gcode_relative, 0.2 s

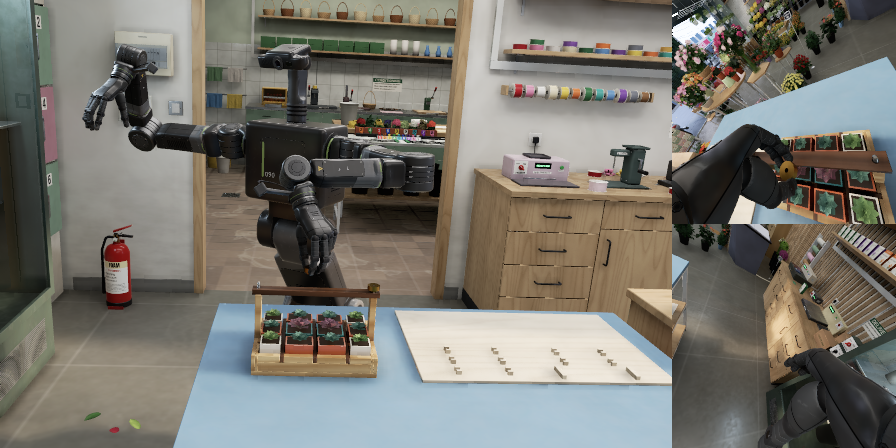R 326 -438 446, 0 0 -100, 100 0 0, 96, tips 15 -12 123, 21 106 124, 4 106 125, -13 107 122, -28 104 102. L 483 346 206, -1 0 -100, -45 -89 1, 20, tips 15 -27 124, 24 -63 125, 6 -62 125, -10 -42 58, -22 -41 52. Base. Camera 1631 989 657, -86 -44 -26, -46 88 5

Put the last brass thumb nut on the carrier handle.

T1 G91 G1 X0.4 Y-0.2 Z-0.2
T2 G91 G1 X33.2 Y-33.0 Z8.8 A0.2 B-0.1 C-0.9 S6.0
T2 M100 (thumb) -1.0 0.7 0.6
T2 M100 (middle) 0.3 1.4 -0.2
